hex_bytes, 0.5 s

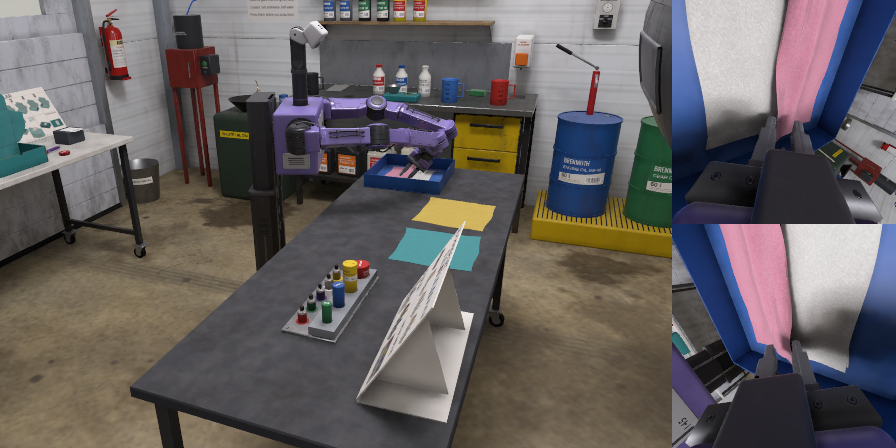R 283 768 2261, -58 78 23, 72 63 -30, 24. L 359 768 2446, -58 78 24, -72 -63 29, 24. Base. Camera 817, -1 40 92, 100 2 0

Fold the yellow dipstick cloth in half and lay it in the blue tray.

7FC7C57737588227E5BF87FD83B7698AD7FE7FFBF3800800800
